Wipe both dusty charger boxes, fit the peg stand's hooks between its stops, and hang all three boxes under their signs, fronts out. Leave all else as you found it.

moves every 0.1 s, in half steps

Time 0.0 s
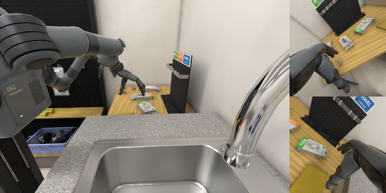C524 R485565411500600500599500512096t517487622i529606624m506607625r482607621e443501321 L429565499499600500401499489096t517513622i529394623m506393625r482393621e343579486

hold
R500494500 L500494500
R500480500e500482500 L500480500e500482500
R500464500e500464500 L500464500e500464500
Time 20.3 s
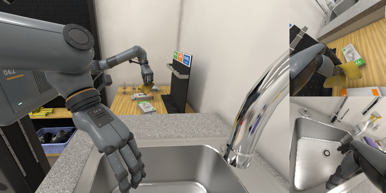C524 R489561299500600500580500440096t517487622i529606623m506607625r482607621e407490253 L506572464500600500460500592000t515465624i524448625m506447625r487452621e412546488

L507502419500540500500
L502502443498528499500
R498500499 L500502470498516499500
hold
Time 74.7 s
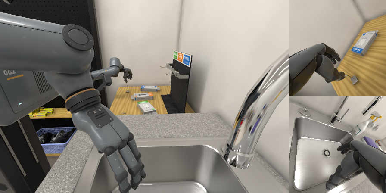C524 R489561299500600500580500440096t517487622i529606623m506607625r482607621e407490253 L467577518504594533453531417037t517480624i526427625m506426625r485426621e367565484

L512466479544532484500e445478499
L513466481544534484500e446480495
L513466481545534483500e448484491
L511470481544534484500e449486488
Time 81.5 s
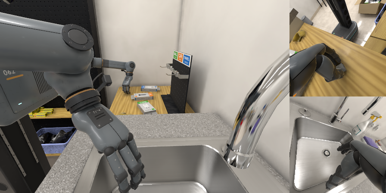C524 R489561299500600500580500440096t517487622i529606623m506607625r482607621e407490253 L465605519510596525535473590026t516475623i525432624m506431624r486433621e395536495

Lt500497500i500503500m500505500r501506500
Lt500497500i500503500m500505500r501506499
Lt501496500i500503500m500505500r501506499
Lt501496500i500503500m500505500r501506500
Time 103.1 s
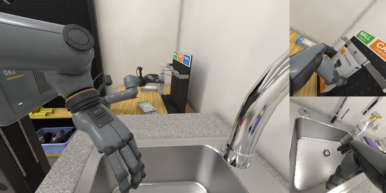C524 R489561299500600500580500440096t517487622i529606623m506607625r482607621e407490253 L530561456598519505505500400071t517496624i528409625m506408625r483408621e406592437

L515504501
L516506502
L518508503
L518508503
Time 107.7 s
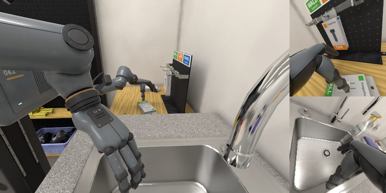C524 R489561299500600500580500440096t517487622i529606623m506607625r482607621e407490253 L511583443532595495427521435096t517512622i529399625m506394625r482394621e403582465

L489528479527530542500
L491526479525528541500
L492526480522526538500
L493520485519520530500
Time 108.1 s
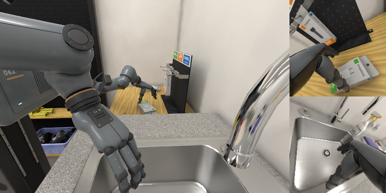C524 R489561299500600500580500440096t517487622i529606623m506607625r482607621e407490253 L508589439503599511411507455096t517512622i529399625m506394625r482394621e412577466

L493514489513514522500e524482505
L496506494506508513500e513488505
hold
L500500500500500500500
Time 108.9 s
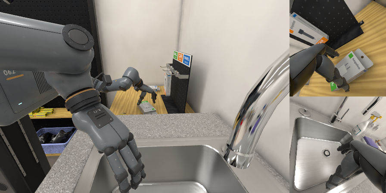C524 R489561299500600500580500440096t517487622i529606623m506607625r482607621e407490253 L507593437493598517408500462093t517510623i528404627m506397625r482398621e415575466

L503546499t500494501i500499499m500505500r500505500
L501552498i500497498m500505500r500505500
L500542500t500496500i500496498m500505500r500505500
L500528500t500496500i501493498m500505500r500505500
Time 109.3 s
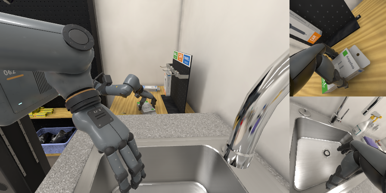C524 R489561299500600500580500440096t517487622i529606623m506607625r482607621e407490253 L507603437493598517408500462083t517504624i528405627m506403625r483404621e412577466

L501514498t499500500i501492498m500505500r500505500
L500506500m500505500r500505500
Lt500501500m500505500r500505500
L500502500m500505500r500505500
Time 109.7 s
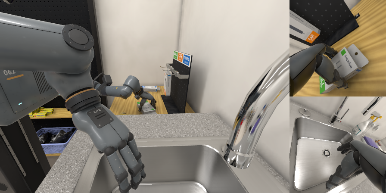C524 R489561299500600500580500440096t517487622i529606623m506607625r482607621e407490253 L507604437493598517408500462084t517505624i529398625m506409625r484410621e412577466

Lm500505500r500501500
Lm500505500r500499500
Lt500494501i500502501m500501500r500499500
Lt500483502i499508502m500503500r500501500
Lt501473501i499513503m500506499r500502500
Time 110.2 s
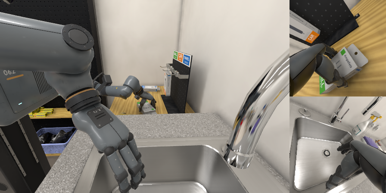C524 R489561299500600500580500440096t517487622i529606623m506607625r482607621e407490253 L507604437493598517408500462077t517500624i528403626m506410625r483409621e412577465

Lt501473501i499513503m500509499r500503500
Lm500512498r500506500
Lt500477500
hold
Lt500476500i500508501m500511499
Li500508501
hold
hold
Li500505501
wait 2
L499490502
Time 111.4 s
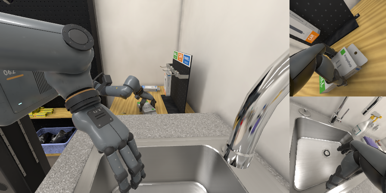C524 R489561299500600500580500440096t517487622i529606623m506607625r482607621e407490253 L507604437493598517408500462074t517499624i528406627m506411625r484410621e412577465

L499476502
L500452500
L501434498
L501432498
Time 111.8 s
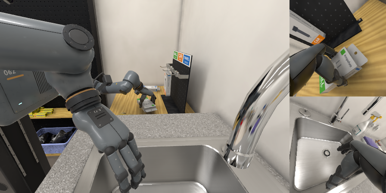C524 R489561299500600500580500440096t517487622i529606623m506607625r482607621e407490253 L507595437493598517408500462074t517499624i528406627m506411625r484410621e414576466

L498446499
L499470502
L500490500
hold
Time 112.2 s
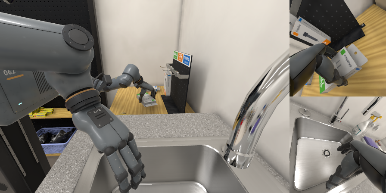C524 R489561299500600500580500440096t517487622i529606623m506607625r482607621e407490253 L507588437493598517408500462074t517499624i528406627m506411625r484410621e417574466

hold
L500492511495496492500e490498511
L502486522490488481500
L501478537483482472500
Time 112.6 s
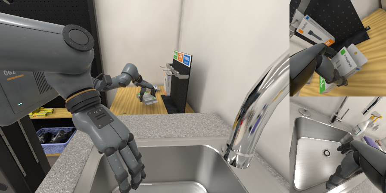C524 R489561299500600500580500440096t517487622i529606623m506607625r482607621e407490253 L508586440501599512410506456074t517499624i528406627m506411625r484410621e414575467

L502474546477476464500
L503472550475474459500
L505472551473472458500
L504472553473472458500
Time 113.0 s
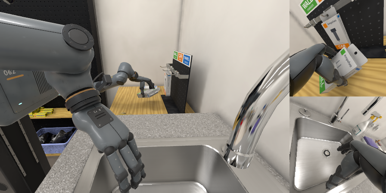C524 R489561299500600500580500440096t517487622i529606623m506607625r482607621e407490253 L510580450530595495425520437074t517499624i528406627m506411625r484410621e402579468

L504474553474470456500
L505474551474470456500e450526479
L505474551474472456500e458524474
L505476551474472456500e466528466
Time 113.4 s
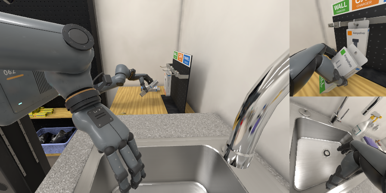C524 R489561299500600500580500440096t517487622i529606623m506607625r482607621e407490253 L512574462561578487449526418074t517499624i528406627m506411625r484410621e392585464

L505478551474470456500e474530456
L505476549474470456500e485528449
L505476549474472456500e493526444
L505478549473472458500e503524439
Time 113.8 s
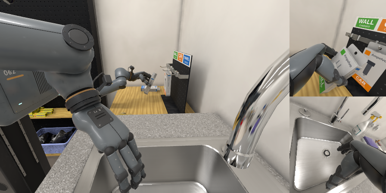C524 R489561299500600500580500440096t517487622i529606623m506607625r482607621e407490253 L514568472585552490476520405074t517499624i528406627m506411625r484410621e388591453

L508480548473470458500e513520437
L510478547473472458500e526516437
L514480542475474459500e529510455
L524484532481478470500e533500485
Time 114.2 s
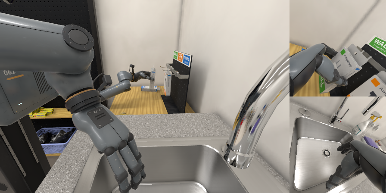C524 R489561299500600500580500440096t517487622i529606623m506607625r482607621e407490253 L518563482597523501500505400074t516499624i528406627m506411625r484410621e392594442

L533488525487484478500e540494491
L532492516492492486500e537494492
L528496506t500477500i501507501e529494496
L517498500i501507501e517496500
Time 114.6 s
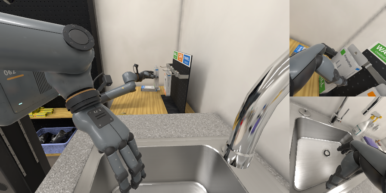C524 R489561299500600500580500440096t517487622i529606623m506607625r482607621e407490253 L524561485599516505505500400073t516499624i528407627m506411625r484410621e400593440

L504498500i501506501
Li501505501
Li501505501
L500500500i501506501
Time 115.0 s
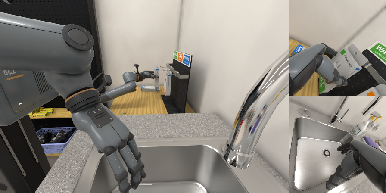C524 R489561299500600500580500440096t517487622i529606623m506607625r482607621e407490253 L524561485599516505505500400074t516499624i528406627m506411625r484410621e401593441

L506500500i501507501
L512500502499500502500i501507501
L516500504i501506501
L518502503497498503500i501505501
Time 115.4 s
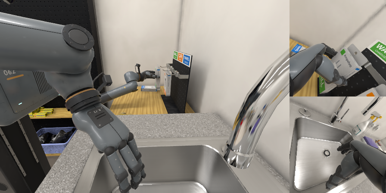C524 R489561299500600500580500440096t517487622i529606623m506607625r482607621e407490253 L527561485598517505505500400073t516499624i528407627m506411625r484410621e403592441

L519502501i501505501
L517502500i501506501
L516504502i501507501
L516506502i501507501
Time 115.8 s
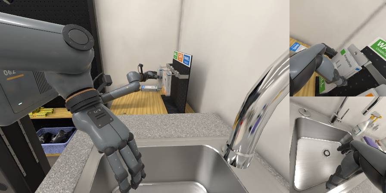C524 R489561299500600500580500440096t517487622i529606623m506607625r482607621e407490253 L531562486598518505506499400073t516499624i528407627m506411625r484410621e407591440

L516508502i501506501
L518508503i501505501
L523504502i501505501r500505501
L527502502i501506501r500505501e521490508
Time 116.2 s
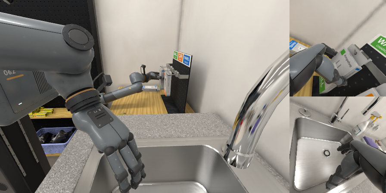C524 R489561299500600500580500440096t517487622i529606623m506607625r482607621e407490253 L536564486598518505506499400074t516499624i528406627m506411625r484410621e410590440

L523502500i501507501r500506500
L516502502i501506501r500505500
L508502501t501477500i501505501r500505500
Li501505501r500505500
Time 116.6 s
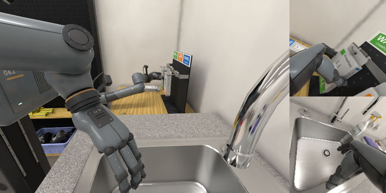C524 R489561299500600500580500440096t517487622i529606623m506607625r482607621e407490253 L539564486598518505506499400074t516499624i528406627m506411625r484410621e413588441

Li501506501r500505500
Li501507501r500505500
Lt501483501i501505501m500508500r500504500
L500500500t500494500i500501500m500503500r500501500
Lt500501500i500499500m500499500r500499500
Li500499500r500498500
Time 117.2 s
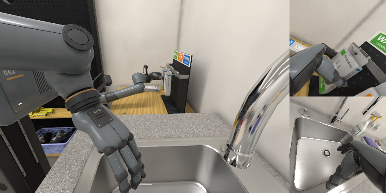C524 R489561299500600500580500440096t517487622i529606623m506607625r482607621e407490253 L539564486598518505506499400077t516502624i528405627m506411625r484410621e413588441

Lt500500501i500498500m500497500r500497500
L498500499t500500501i500497499m500497500r500497500
L496500500t500504500i500497499m500492500r499493500
L491500501t501506498i501494498m500488499r499491500
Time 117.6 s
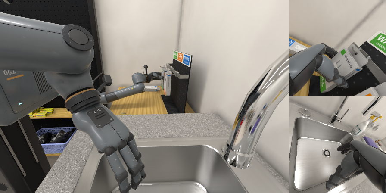C524 R489561299500600500580500440096t517487622i529606623m506607625r482607621e407490253 L539564486598518505506499400084t516504624i528402626m506405625r483405621e413589441

L484500498t501506498i501494498r499491500
L469500497t501504499i501495499m500495500
L455500496i500497499
L444498496i500499500
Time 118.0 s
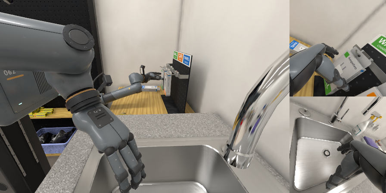C524 R489561299500600500580500440096t517487622i529606623m506607625r482607621e407490253 L533564486598518505506499400096t517510623i529395624m506396625r482396621e407591440

L439498497i500501500e446516501
L448500498
L460500498
L479500499
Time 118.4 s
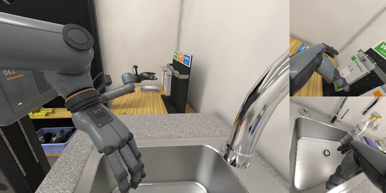C524 R489561299500600500580500440096t517487622i529606623m506607625r482607621e407490253 L521564485598518506506499400096t517510623i529397624m506396625r482396621e397594440

hold
hold
hold
L499506515500502511500t500502499i500498500m500498500r500498500
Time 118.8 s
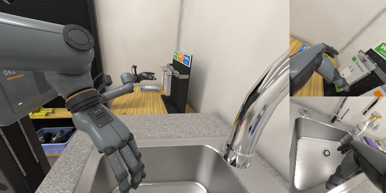C524 R489561299500600500580500440096t517487622i529606623m506607625r482607621e407490253 L521564485598518506506499400096t517510623i529397624m506396625r482396621e397594440

L498512529501502522500
L498516546502502535500
L497522559502504546500t500501500
L497526565502506552500
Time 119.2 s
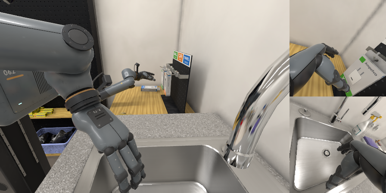C524 R489561299500600500580500440096t517487622i529606623m506607625r482607621e407490253 L520569494591541504503501400096t517512622i529395624m506394625r482394621e399591449

L498528568501504556500e532460569
L500528570501504556500e540454566
L500528570501504556500e545450557
L501530571501504556500
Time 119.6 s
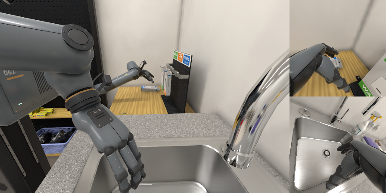C524 R489561299500600500580500440096t517487622i529606623m506607625r482607621e407490253 L519577509567574501499502400096t517512622i529395624m506394625r482394621e407581463

L501530571501504556500
L501532571501504556500
L500532568501504554500
L501532566502504552500
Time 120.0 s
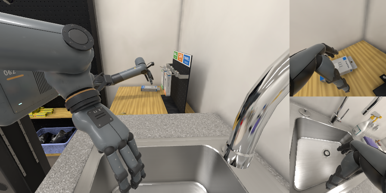C524 R489561299500600500580500440096t517487622i529606623m506607625r482607621e407490253 L518585524531595499494501400096t517512622i529395624m506394625r482394621e420568470

L500530562502504548500
L501526549502504539500
L502518535503502527500
L502508518501502513500
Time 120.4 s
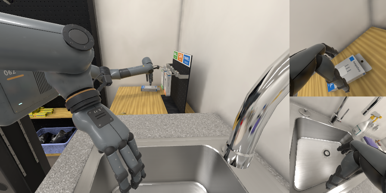C524 R489561299500600500580500440096t517487622i529606623m506607625r482607621e407490253 L517590535502600499492499400096t517512622i529395624m506394625r482394621e433553470

L500502506
hold
hold
L502516494t500498501i500502501m500502500r500502500
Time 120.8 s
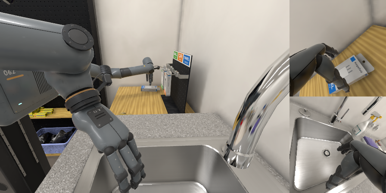C524 R489561299500600500580500440096t517487622i529606623m506607625r482607621e407490253 L517591536500600499491499400096t517512622i529395624m506394625r482394621e434552470

L503534491t500496501i500504501m500505500r500504500
L503550493t500496501i500505501r500504500
L502554494t500495501i500504500m500505500r500504500
L501544498t500493500i500501499m500505500r500504500
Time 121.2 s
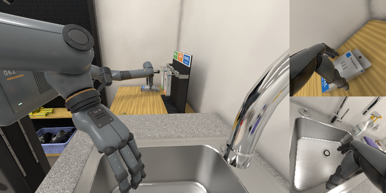C524 R489561299500600500580500440096t517487622i529606623m506607625r482607621e407490253 L518600534500600499491499400089t517507623i528404626m506399625r483399621e434555468

L500528500i500499498m500505500r500504500
L501514498t500496500i501493498m500505500r500504500
L500508500t499495500m500505500r500504500
L500502500t499494500m500505500r500504500
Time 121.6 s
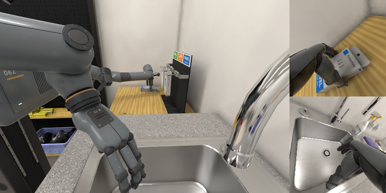C524 R489561299500600500580500440096t517487622i529606623m506607625r482607621e407490253 L518604534500600500491500400082t517501624i529399625m506406625r483404621e435555467

Lt500499500m500505500r500504500
Lt500495501i500503501m500502500
Lt501484501i499509502m500504500
Lt501473500i499515503m500506500
